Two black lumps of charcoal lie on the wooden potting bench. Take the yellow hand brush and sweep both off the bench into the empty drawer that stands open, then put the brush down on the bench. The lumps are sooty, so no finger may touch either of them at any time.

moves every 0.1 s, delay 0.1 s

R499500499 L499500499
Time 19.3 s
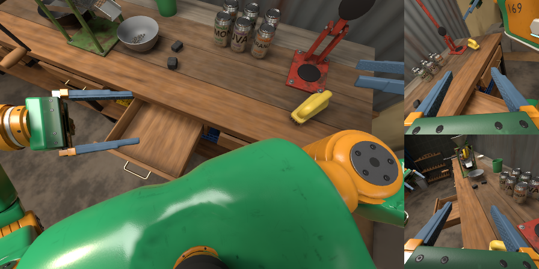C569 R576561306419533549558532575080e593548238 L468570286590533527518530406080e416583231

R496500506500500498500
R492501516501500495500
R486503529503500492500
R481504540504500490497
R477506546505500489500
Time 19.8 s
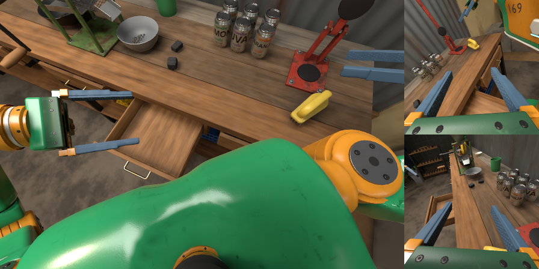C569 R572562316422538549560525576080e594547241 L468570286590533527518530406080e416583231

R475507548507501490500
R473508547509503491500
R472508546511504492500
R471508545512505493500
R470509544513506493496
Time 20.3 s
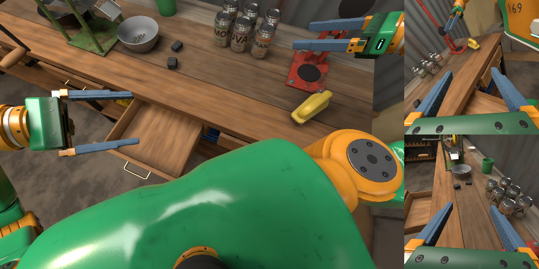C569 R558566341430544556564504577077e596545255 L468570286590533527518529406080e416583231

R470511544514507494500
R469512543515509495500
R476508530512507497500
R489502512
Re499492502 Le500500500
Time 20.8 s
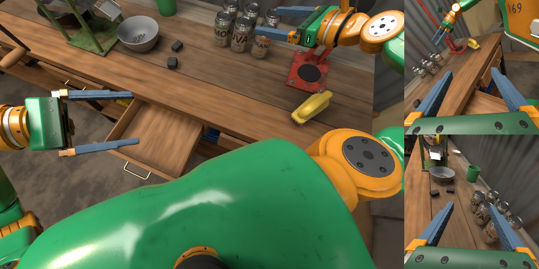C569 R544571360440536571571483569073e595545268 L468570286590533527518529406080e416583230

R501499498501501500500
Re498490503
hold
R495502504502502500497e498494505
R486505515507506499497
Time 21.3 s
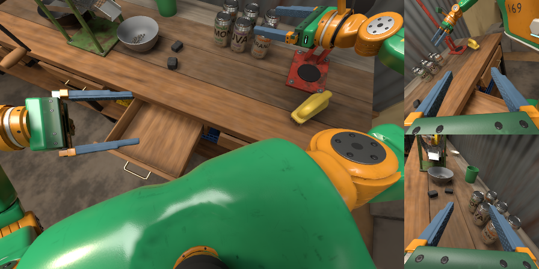C569 R543571361441534573572481567073e595542269 L468571286590533527518529406080e416583231

R479508523511510498500
R478507522513512500500
R483508517512515501500
R491507510510517501500
R499507504508518502497
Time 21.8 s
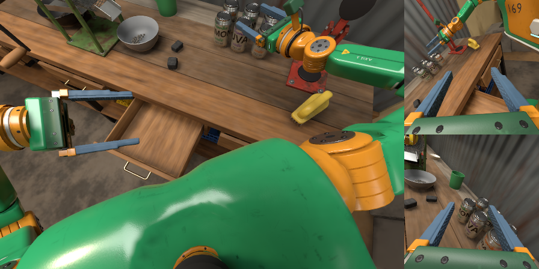C569 R534575371458519589584470546070e591545280 L468570285590533527518529406080e417583230

R504506499506518503500
R508505495503518503500e492522508
R513506492501518503500e493515507 L500500499
R518505490501518503497
R522506488499519504500
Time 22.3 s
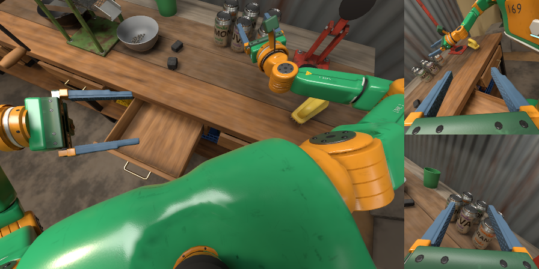C569 R538578370489511599595473514064e588558285 L468570286590533527518529406080e416583230

R525507486498519504500
R528508484497519504500
R530509482496519504500
R532509480495519503500
R534510479495519503497
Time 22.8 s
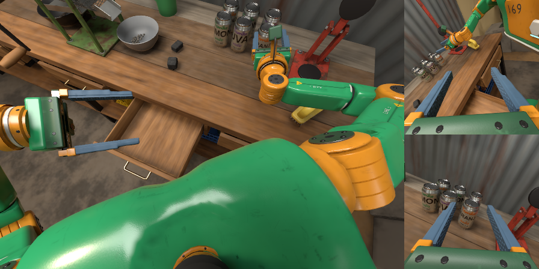C569 R551582363518515597597479486064e586562286 L468570286590533527518529406080e416583231

R534511477495519503500
R534511475494519503500
R534511473494519503500
R534512471494519503500
R534512469493519503500
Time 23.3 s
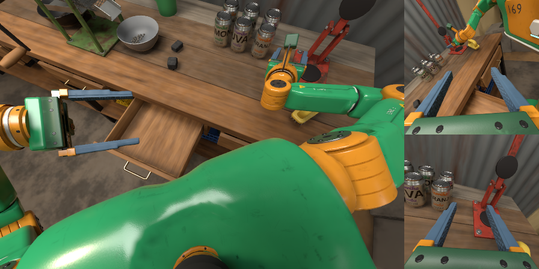C569 R570588350549528583587482455061e587560285 L468570286590533527518529406080e416583231

R530510471493518502500
R518506482496511501500e501501497
R507502493e500508495
Re500513493
Re499518491
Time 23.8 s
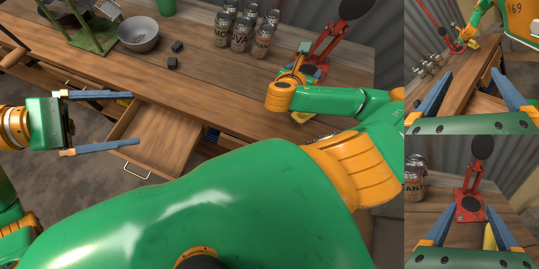C569 R580592341563535569578480440061e589559283 L468570286590533527518529406080e416583231

R500500499e498522489
Re496525487
Re494527485
Re491530483
Re487531482
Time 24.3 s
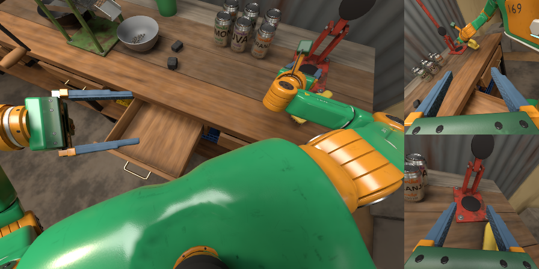C569 R580592341563536569577480440061e588571276 L468570286590533527518529406080e416583231

Re484531482
R500500499e480531483
Re476530483
Re473528484
Re470526485
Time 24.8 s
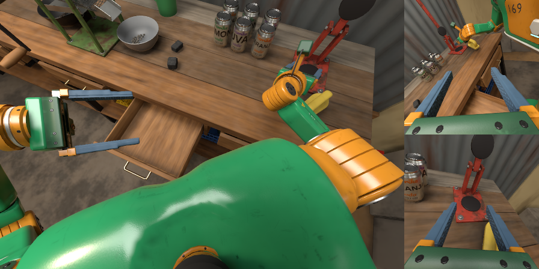C569 R580592341563536569577480440061e578587267 L468570286590533527518529406080e416583231

R500500498500500500497e467524487
R509503488498505500497e474516488
R520508474496512501500e487507489
R527511466494516501500e496503490
R527511464493516502500
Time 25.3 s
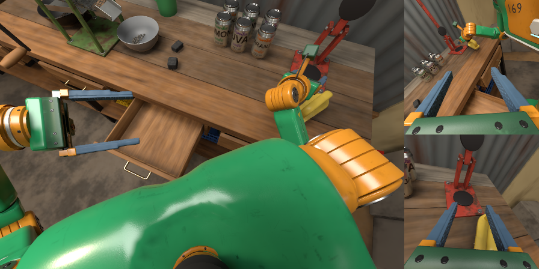C569 R585595334570539560571478433058e566597260 L468571286590533527518529406080e417583231

R522509469494514502500
R515506476495511501500
R509503485497507500500
R504501494499504500500
hold
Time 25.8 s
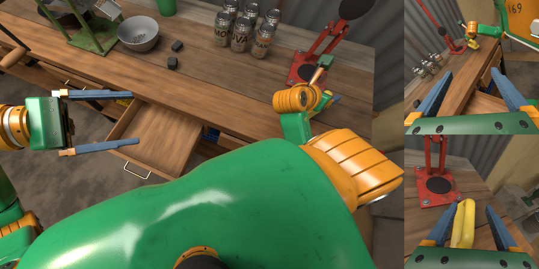C569 R594598322578545543558473423058e565597256 L468570286590533527518529406080e416583231

R500500499
hold
R499505495
R497513489
R496517487
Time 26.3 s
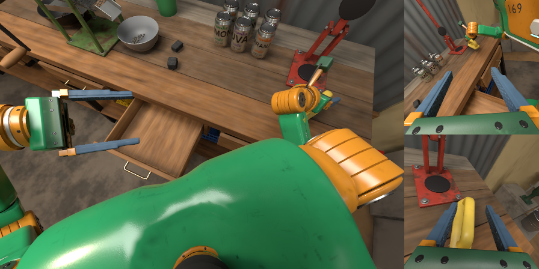C569 R594600321579545542557473422058e565597256 L468570286590533527518529406080e416583231

R495518488
R495517491
R495516494
R497511497
hold
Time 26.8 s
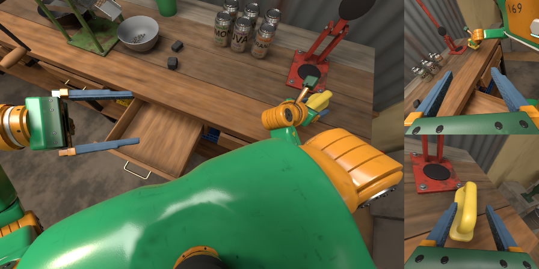C569 R591609317579545542557473422058e563597247 L468570286590533527518529406080e417583231

hold
R500500499500500501460
R500500499500500500460
R500500499501500500460
R500500499501500500472
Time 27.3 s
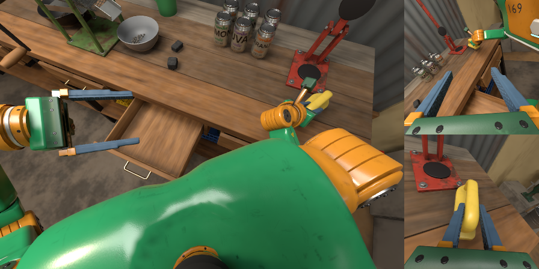C569 R591609317579545542557473422027e563597246 L468570286590533527518529406080e417583231

hold
hold
R498490505500498500500
R492480513500495500500
R479477522500491500500
R465481527500487500500
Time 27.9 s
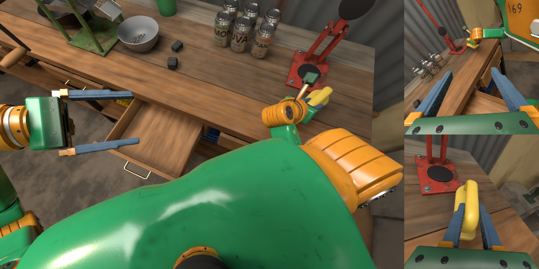C569 R589605320577546545560474424027e563597250 L468570286590533527518529406080e416583231

R455486530501484500500
R451490530501482500500
R449494528501482500500
R447496527501481500500e481503517
R446497527500481501500
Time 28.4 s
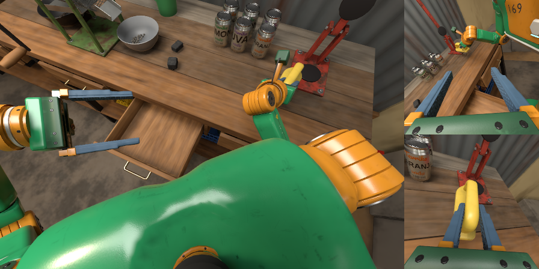C569 R567598334562546563578473443027e557600264 L468570286590533527518529406080e417583231

R446498527500480501500
R447499529501480501500
R448500531501480501500
R450501532500480501500
R451501534500479501500
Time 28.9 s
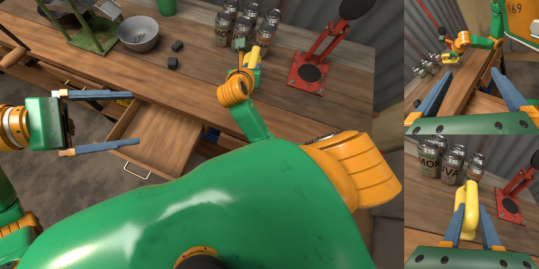C569 R539597350538545581592473471027e548599274 L468570286590533527518529406080e417583231

R453501536501479502500
R455500538501479502500
R458501540501479502500
R461501542501480502500e502481528
R464502543501480502500e505476532
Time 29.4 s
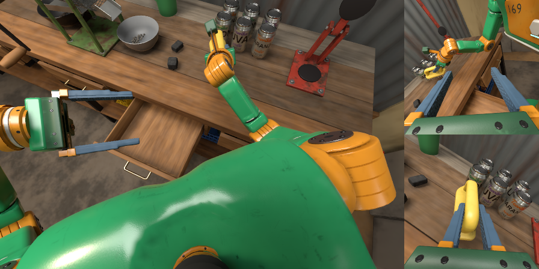C569 R517597368510546588596473502027e543594286 L468570285590533528518530406080e417583230

R467503544500481501500e503471533
R470504543500482501500e498467532
R473504541500484502500e491463529
R481502532501488502500e487467522
R488500522501492501500e485474514
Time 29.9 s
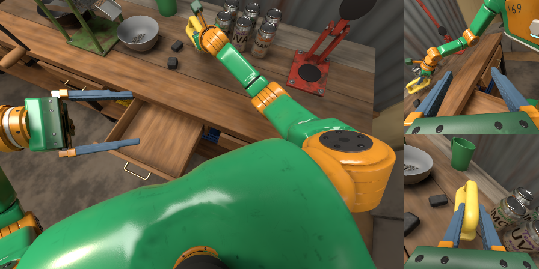C569 R496600394478546586589474537027e542578302 L468570285590533528518529406080e417583230

R495499510501496501500e489485507
hold
R500499498
hold
hold
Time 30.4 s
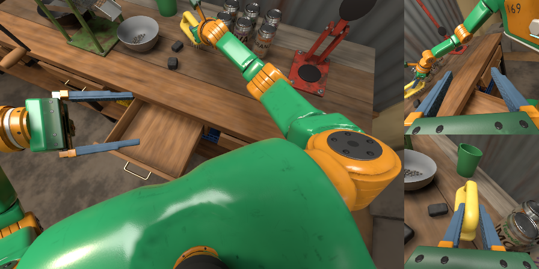C569 R493600400471545584586474543027e538571306 L468571285590533527518530406080e417583230

hold
hold
R502499497
R502498496
hold
hold
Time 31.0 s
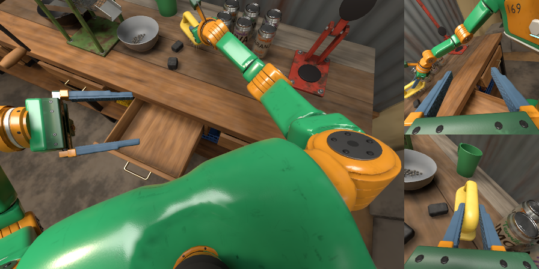C569 R493600400471545584586474543027e539572306 L468571285590533527518529406080e417583230

hold
R498507500502499496500
R495515501504498493500
R492517500506494492500e486496501
R491514498505490492500e491493502
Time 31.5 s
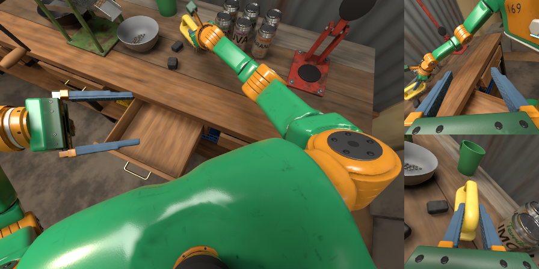C569 R491604401472544585584467544027e535571306 L468571285590533527518529406080e417583230

R495507496503489495500e499494503
R496501494501489499500e505494503
R494499492500489500500e507491505
R495498492500490500500e508486507
R494497488501489500500
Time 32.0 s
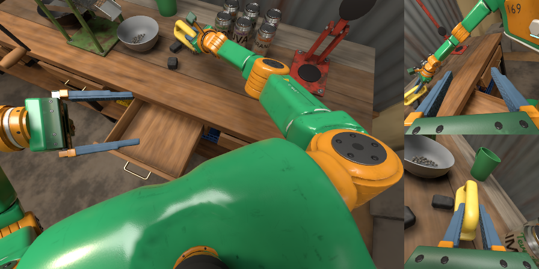C569 R487607400459542581572461557027e535568307 L468570285590533527518530406080e417583230

R492501480499488500500
R490503473498491500500
R491501470498495501500
R490499467498496502500
R487499463497495503500e522506494
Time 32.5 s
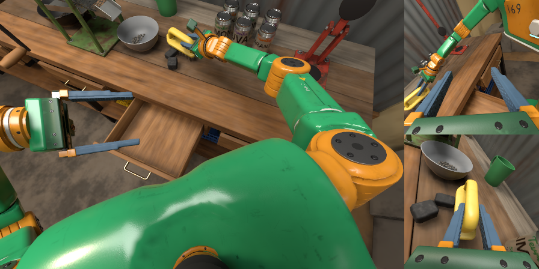C569 R483608389446543572562463569027e546568308 L468570285590533527518529406080e417583230

R485499461496492503500e519498497
R483500459496490503500e515496499
R483500459496490504500e512499498
R483500460496491503500e509502496
R483500460497492502500
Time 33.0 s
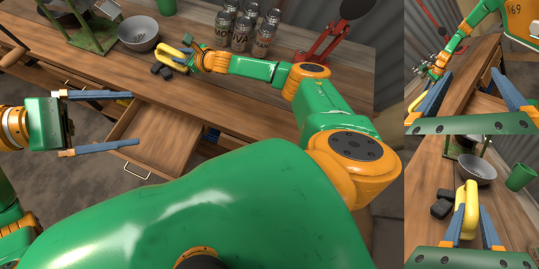C569 R475608368434545560553471580027e556569305 L468570285590533527518529406080e417583230

R483500461499494501500
R484499463499495501500
R486499465500495501500
R487499468500496501500
R488499470500497500500
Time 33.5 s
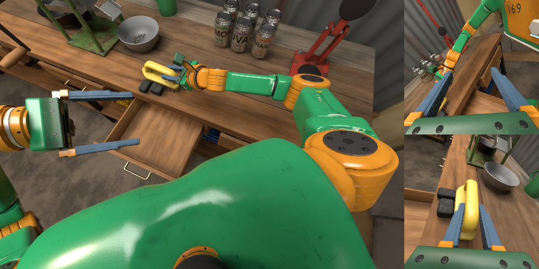C569 R468609351428545553546474585027e559573302 L468570285590533527518529406080e417583230

R488499471500497500500
R489498472500497501500
R490499474500497501500
R492499478
R496499487
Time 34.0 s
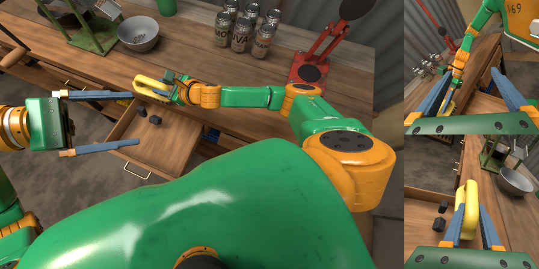C569 R461609335426545549542474587027e557578300 L468570285590533527518529406080e417583230

R499499495500499500500
hold
hold
hold
hold
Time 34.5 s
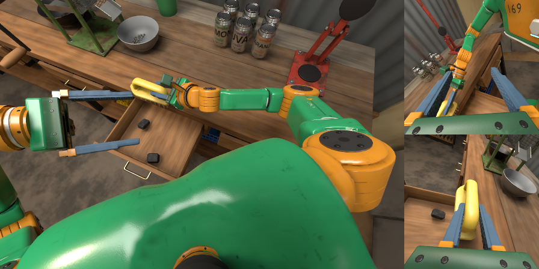C569 R460609333425545548541474587027e556579300 L468571285590533527518529406080e417583230

hold
R500500500
hold
hold
hold
R504493505
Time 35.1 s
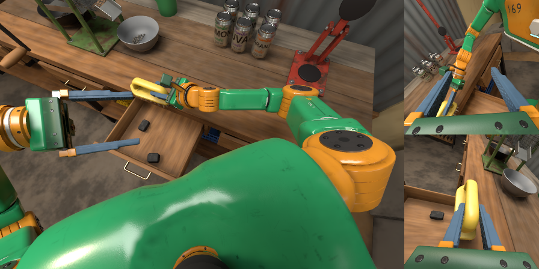C569 R460609333425545549541474587027e556579300 L468571285590533527518529406080e417583230

R507488513
R510491521500500501500
R511498526501501501500
R509505521501501501500
R506509512
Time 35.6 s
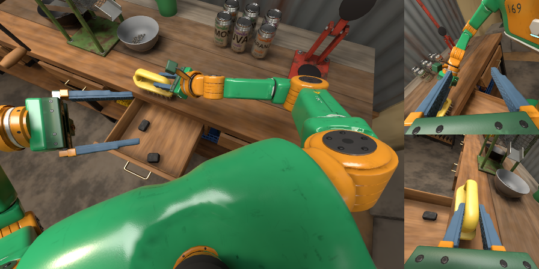C569 R463606341425545548541474588027e559574302 L468571285590533527518529406080e417583230

R504508504
hold
hold
hold
R500500499500500500531
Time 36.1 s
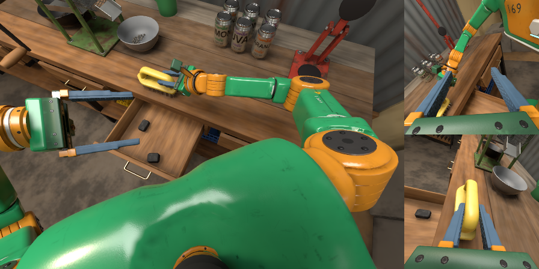C569 R465609345425545549541474587027e559574302 L468570285590533527518530406080e417583230

hold
hold
hold
R502499498
R508495494
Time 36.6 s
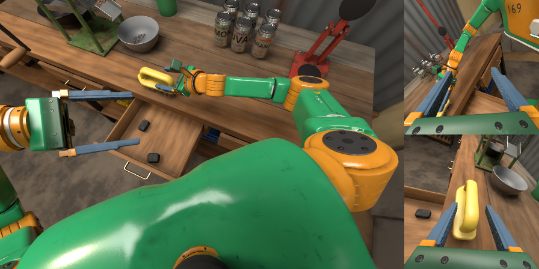C569 R465609345425545549541474587058e559574302 L468570285590533527518529406080e417583230

R514491490
R519489487
R520486486500500500507
R517478488
R513469491500500500510
